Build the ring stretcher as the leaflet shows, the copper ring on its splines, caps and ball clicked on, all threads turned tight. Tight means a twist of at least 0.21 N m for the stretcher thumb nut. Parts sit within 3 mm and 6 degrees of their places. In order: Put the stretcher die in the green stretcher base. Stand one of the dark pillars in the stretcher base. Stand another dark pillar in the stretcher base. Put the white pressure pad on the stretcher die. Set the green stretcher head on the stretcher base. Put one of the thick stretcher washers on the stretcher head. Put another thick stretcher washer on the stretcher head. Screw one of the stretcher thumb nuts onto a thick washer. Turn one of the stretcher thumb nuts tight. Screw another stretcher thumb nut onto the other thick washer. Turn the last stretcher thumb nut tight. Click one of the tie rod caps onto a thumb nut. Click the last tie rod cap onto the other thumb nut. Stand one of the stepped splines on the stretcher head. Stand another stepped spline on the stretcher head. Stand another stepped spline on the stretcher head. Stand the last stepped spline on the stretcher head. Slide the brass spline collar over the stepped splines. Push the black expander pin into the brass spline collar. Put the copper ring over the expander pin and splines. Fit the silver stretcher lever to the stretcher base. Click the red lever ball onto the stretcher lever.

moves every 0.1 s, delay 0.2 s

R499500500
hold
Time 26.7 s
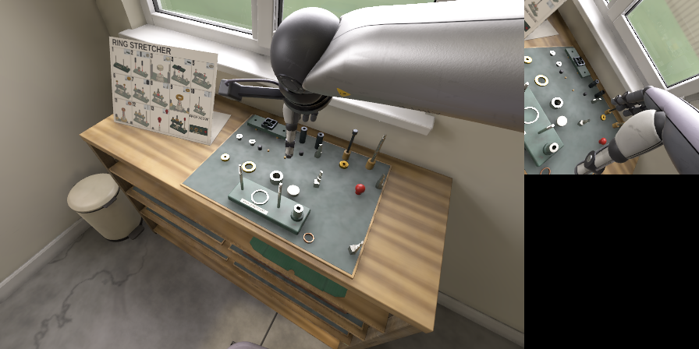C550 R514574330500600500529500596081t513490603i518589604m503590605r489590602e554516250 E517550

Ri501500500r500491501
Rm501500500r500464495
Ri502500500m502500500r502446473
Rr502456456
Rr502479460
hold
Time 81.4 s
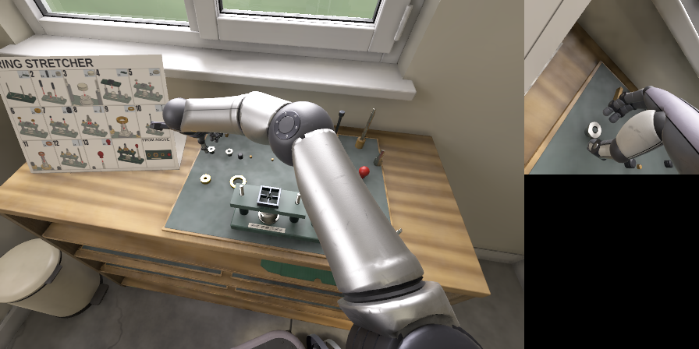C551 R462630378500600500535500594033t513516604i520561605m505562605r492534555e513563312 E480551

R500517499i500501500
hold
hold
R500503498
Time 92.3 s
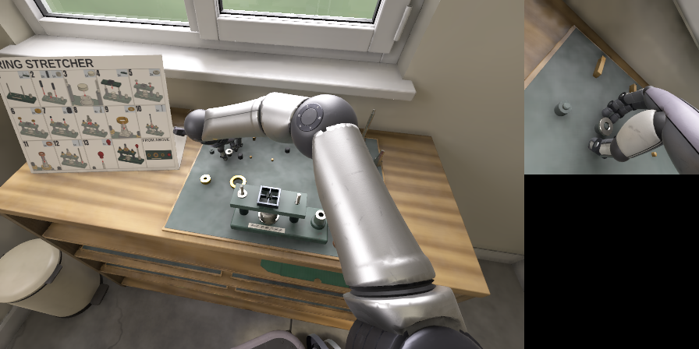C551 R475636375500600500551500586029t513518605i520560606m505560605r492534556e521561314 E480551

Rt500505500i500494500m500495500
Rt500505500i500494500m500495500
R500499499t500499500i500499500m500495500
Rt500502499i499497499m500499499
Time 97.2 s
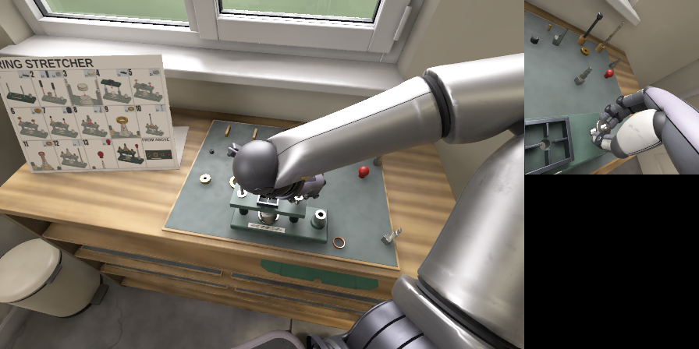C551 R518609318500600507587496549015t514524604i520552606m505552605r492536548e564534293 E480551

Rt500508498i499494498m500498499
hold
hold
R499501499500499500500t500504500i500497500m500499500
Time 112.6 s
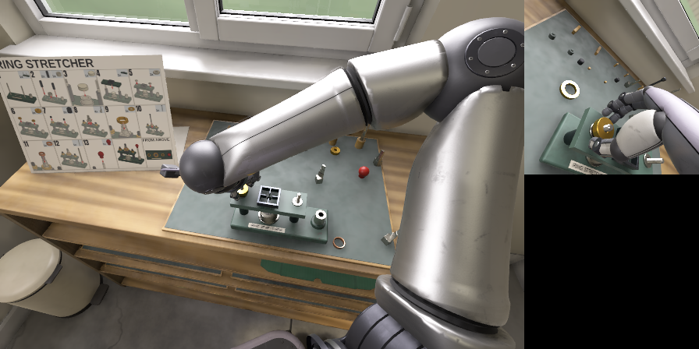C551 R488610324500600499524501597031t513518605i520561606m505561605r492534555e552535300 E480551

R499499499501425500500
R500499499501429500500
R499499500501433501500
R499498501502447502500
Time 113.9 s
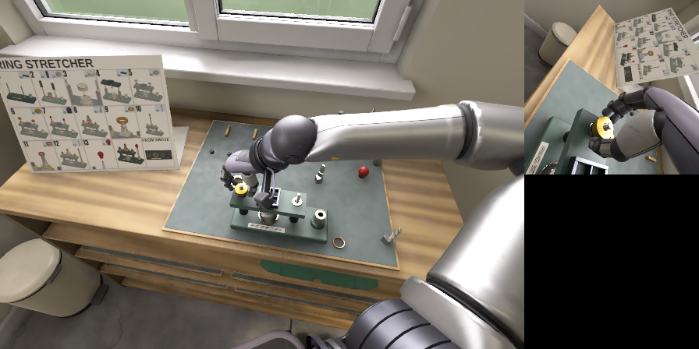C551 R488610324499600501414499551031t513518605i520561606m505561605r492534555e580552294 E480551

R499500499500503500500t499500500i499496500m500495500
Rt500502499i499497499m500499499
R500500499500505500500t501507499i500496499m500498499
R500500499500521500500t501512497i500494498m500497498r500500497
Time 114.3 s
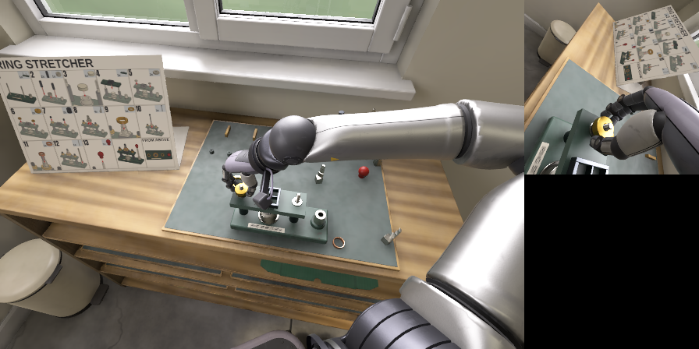C551 R488610324500600501415500552024t512520605i520556606m505556606r492534555e579552294 E480551

R500500499500538499500t501513497i499493498m500495498e484482504
R499500499500555500500
R499499500500565500500m500494498r500500498
R499499500501572501500t503510498r500500498
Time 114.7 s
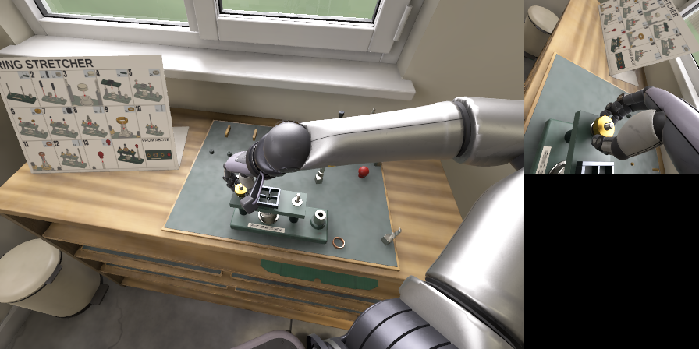C551 R488610323501600500430501571022t512522604i521556606m505557605r492534553e578549294 E480551

R499499500502574500500r500500498
R499499500502575500500
R499499500502575500500t502511497r500500498
R499499500502576500500
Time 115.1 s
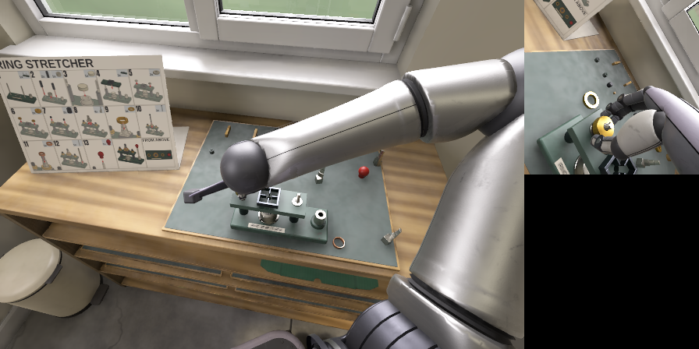C551 R488610324500600499498501600022t513521605i520555605m506556605r492534551e562538298 E480551

R499499499501575499500
R499499499501575499500t502513497i499495499r500501498
R499499499501575499500
R499500499501575499500
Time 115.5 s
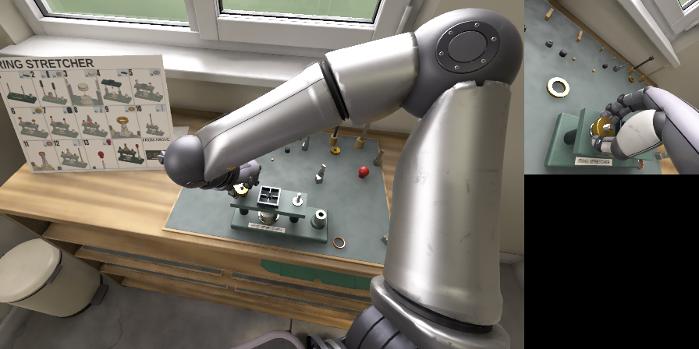C551 R488610324500600500572501569022t512521604i520555605m506555605r492534549e541533301 E480551

R499500499501575500500
R499500499500575500500r500501499
R500499499500575500500
R500500500500575500500
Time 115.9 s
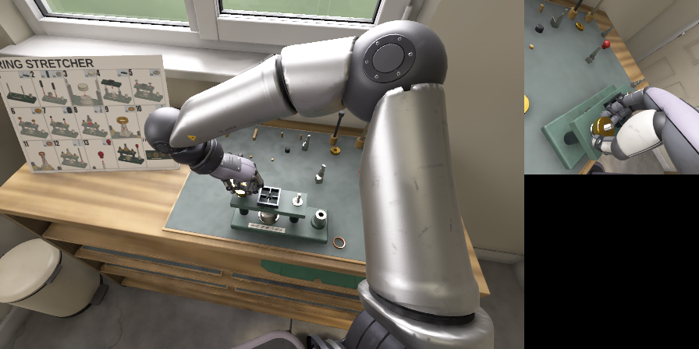C551 R488610323500600500600500495022t512521604i520555606m506556605r492535547e529536303 E480551

R499499500500575500500
R499500500500575500500e526511508
R499500500500575500500e543519511
R499500500500575500500e558528512
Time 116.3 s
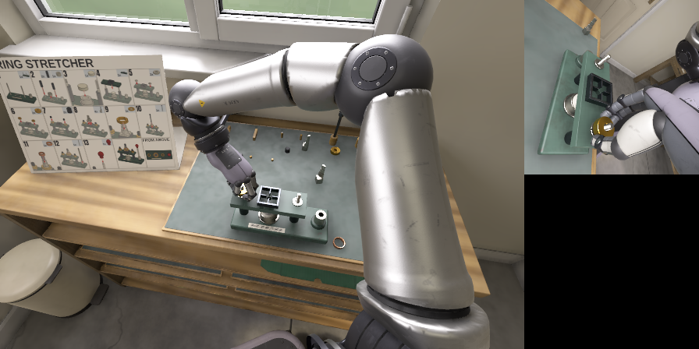C551 R488610323500600500565501424022t512522604i520555606m506556605r492536546e529540306 E480551

R500500500499575500500e569534508
R500500500499575500500e572533500
R500499500500575500500
R499499499500575500500e564511480
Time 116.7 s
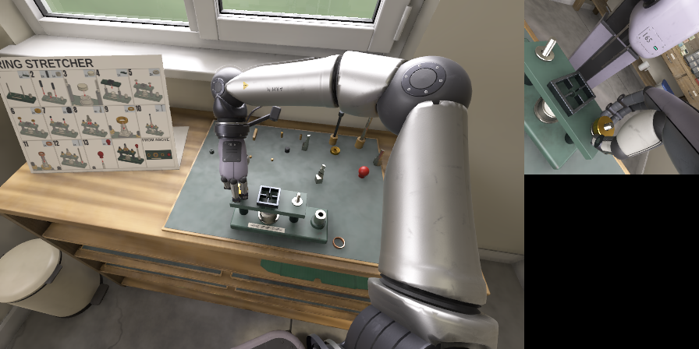C551 R488610324500600501489501401022t513522604i520556606m506556605r492536546e544546309 E480551

R499499499500575501500
R499500499500576501500t503510497i499493498
R499500499501575501500
R499499499501561502500
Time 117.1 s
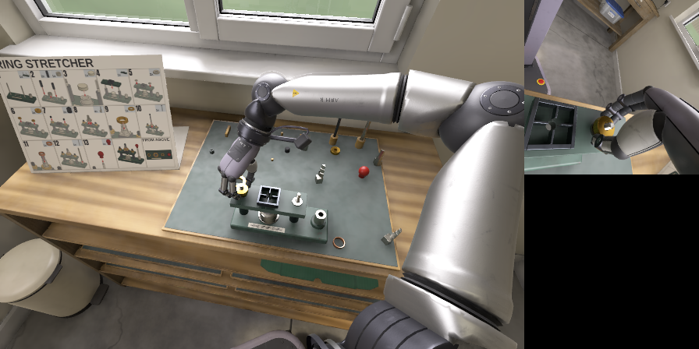C551 R488610324501600500420501440021t513522604i520556606m506557605r492536546e565551305 E480551

R499499499500538502500
R499499499500518502500
Rt501509498
Rt501507499i499495499m499496499
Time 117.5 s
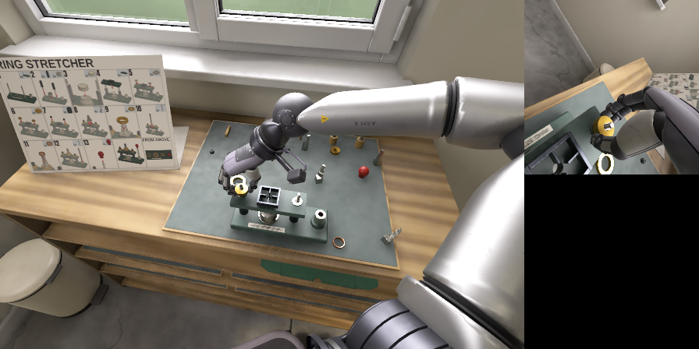C551 R488610324500600500400500498022t514522604i520556606m506556605r492536546e574546295 E480551

Rr500500501
hold
Rt501504499i500498499m500498499
R500500499500499500500t500500499i500501500m501500500r500500499
R500500499500498500500t500498500i500502500m501502500r500500499
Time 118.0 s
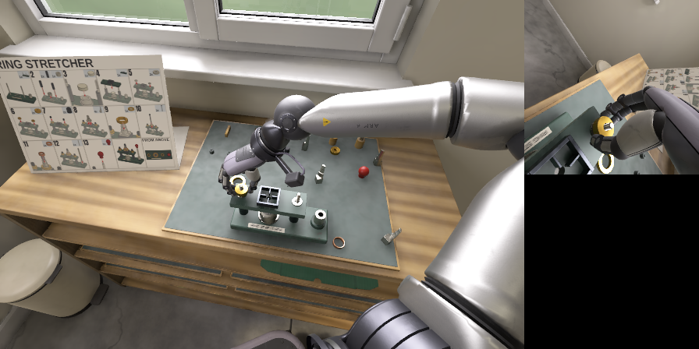C551 R488610323500600500400500501022t513521605i520556606m505556605r492536547e574545294 E480551

Rt500497500i500503500m500503500
R499499500501484499500t500497500i500503500m500503500
R499499500501463499500t500498500
R499500500500443499500i500503500r500499503
R499500500499431500500m500501500r500499504
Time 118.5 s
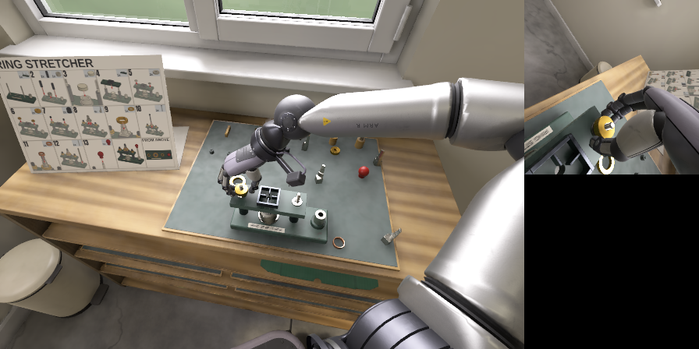C551 R488610323500600500400500492029t513518604i520559606m505560605r492536546e574547296 E480551

R498499499499426501500r500500506
R498499499499424501500i499500500r500499505
R498499498499424501500r500499504
R499499499498424500500r500499503
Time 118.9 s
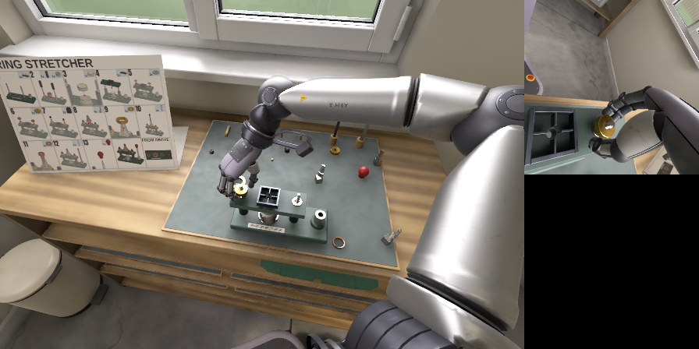C551 R488611324502600501423502436031t513518604i520562606m505561605r492535550e566552304 E480551

R499499499499425500500
R499499499499425500500
R499499499499425500500
R499499498500425499500e460487498
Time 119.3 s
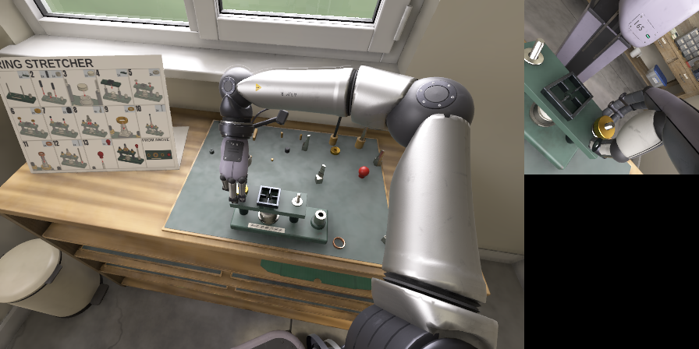C551 R488611324500600501495501400031t513517604i520561606m505561605r492534555e549554311 E480551

R499499499500425499500e462471489
R499499499500425499500e466458479
R500498499500425499500e473453473
R501498499500425499500
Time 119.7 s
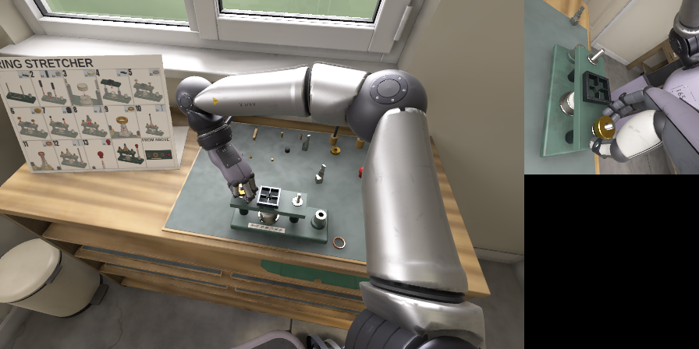C551 R488611323499600500569501428031t513517604i519561606m505561605r492534555e536550312 E480551

R501498499500424499500e502471480
R501499499500424499500
R500499499500424499500
R499499499500425499500
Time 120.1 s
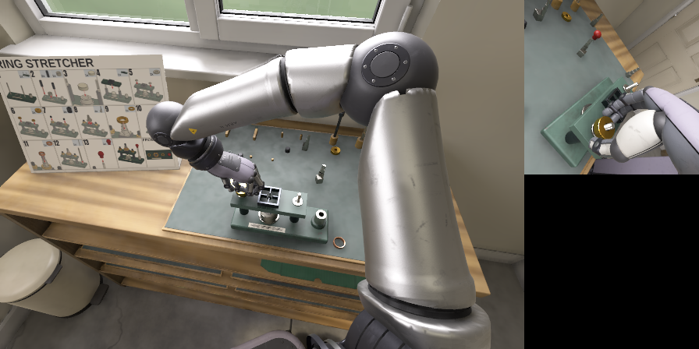C551 R488610324499600500600501501031t513517604i519561606m505561605r492534555e531538305 E480551

R499499499500425500500
R499499498500425500500
R499499498500425500500
R499499498500425500500
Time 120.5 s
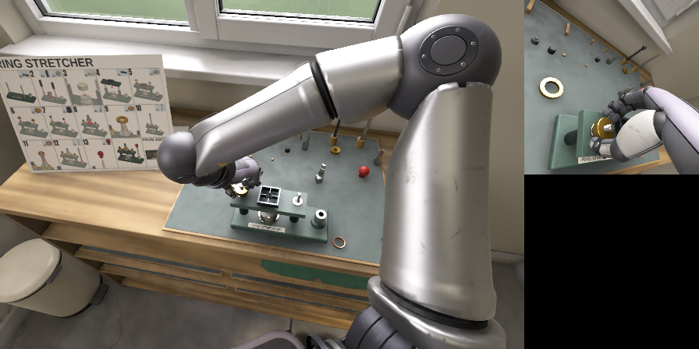C551 R488610324500600500567500574031t513517604i519561606m505561605r492534555e540534302 E480551

R499499498501425500500
R500499498501425500500
R500499499501427500500
R499499499501430501500
